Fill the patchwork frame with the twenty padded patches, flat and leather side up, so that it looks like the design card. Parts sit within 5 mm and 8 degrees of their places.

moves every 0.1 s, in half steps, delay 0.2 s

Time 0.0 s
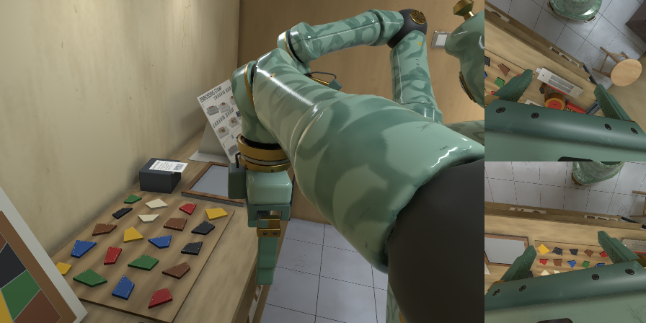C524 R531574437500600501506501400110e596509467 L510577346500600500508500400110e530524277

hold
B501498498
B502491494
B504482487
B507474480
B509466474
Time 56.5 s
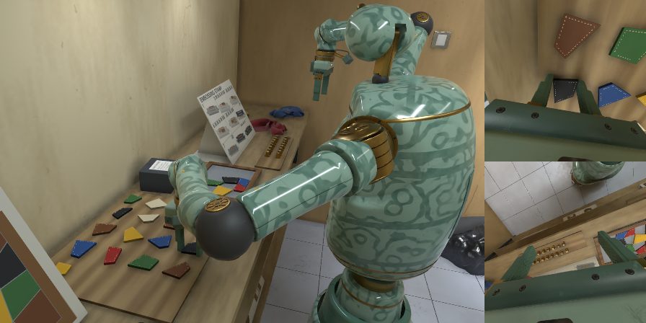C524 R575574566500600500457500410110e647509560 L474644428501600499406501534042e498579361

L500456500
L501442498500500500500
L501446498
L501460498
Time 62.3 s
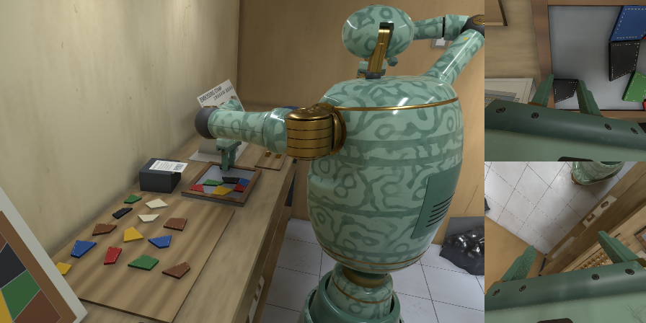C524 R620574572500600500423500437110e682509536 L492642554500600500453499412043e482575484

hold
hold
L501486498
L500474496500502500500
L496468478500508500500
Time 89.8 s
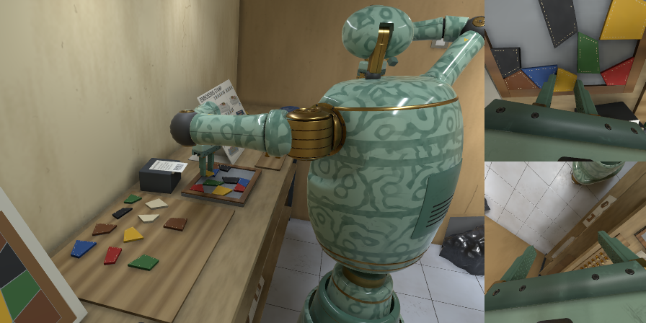C524 R620574572500600500423501437110e683510537 L473640535499600499449499414034e469574464

hold
hold
hold
L499498497
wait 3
L502502501500502500500
L502504501
L502508501
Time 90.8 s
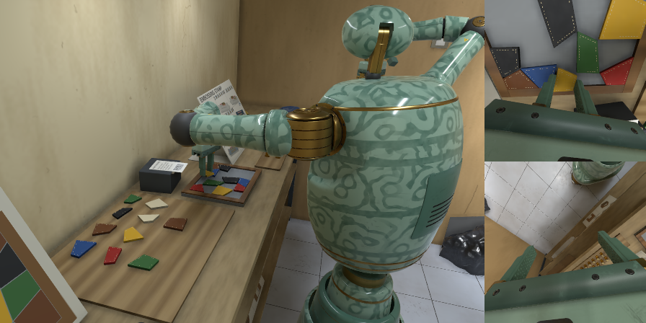C524 R620574572500600500423500437110e683510537 L473640534499600499449499414034e469574464

L500508500
L500506500
L501502498500500500510
L501500498500500500508
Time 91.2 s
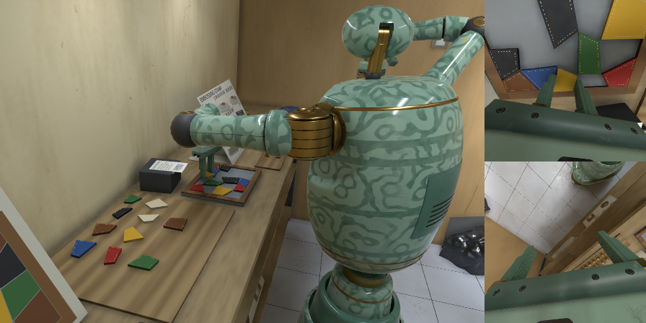C524 R620574572500600500423500437110e683510537 L473641535499600499448499414034e469575465

hold
hold
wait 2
L500490500
L499480497
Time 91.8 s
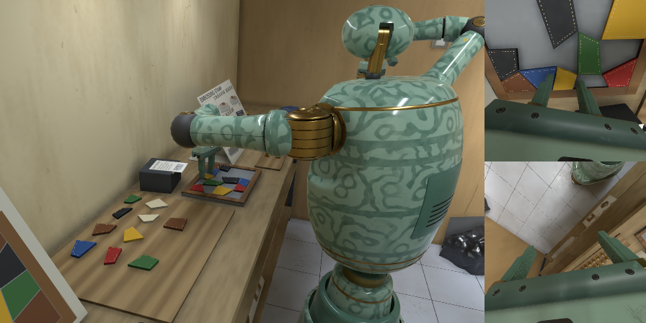C524 R620574572500600500423500437110e683510537 L473642535499600499448499414042e470575465

L493472483
L483470464501502498500
L470474441501504498500
L460480422500504500500
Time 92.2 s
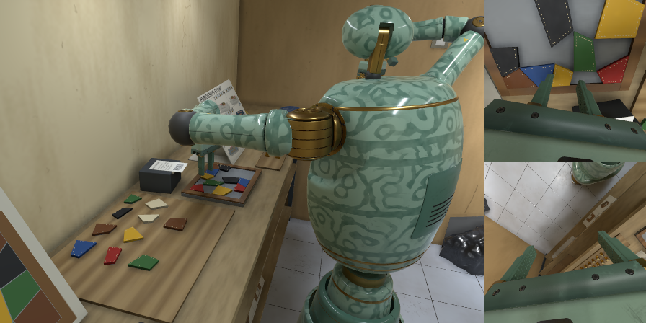C524 R620574572500600500423500437110e683510537 L472638532499600499448499415042e469573463

L451486410500506500500
L443492403500506500531
L435498401498506499500
L429500405498504499500
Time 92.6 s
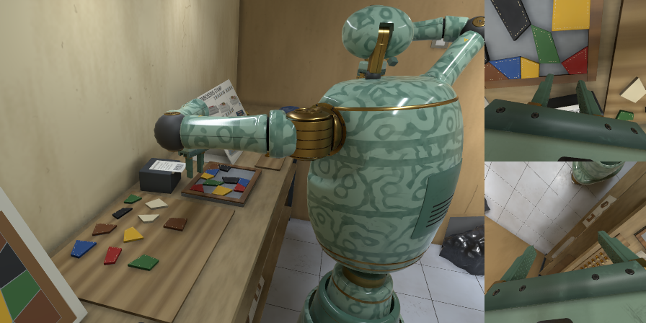C524 R620574572500600500423500437110e683510537 L464634516500600500445500417042e463571447

L420500407498506499500
L415500409499506502500
L406500409499506502500
L402502413
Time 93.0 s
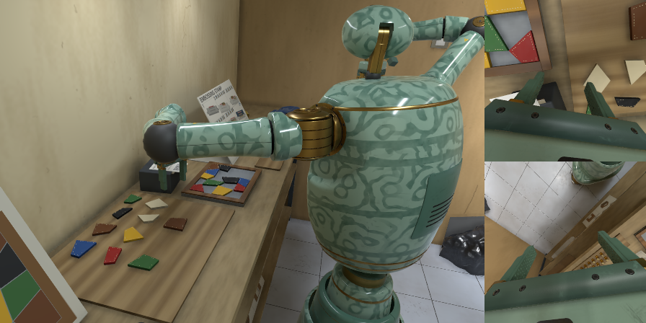C524 R620574572500600500423500437110e683510537 L449634496501600500441500419073e462570428

L404506421498504499500
L411510429499504502500
L428514443499504502500
L447514460
